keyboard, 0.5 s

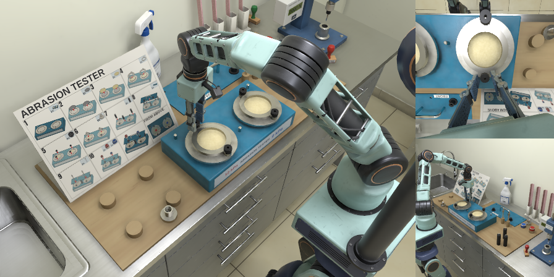R -25 862 799, 0 100 0, -50 0 -86, 33. Base. Camera 1002, 1 76 65, 100 -1 0

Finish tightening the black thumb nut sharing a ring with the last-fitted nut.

> q46
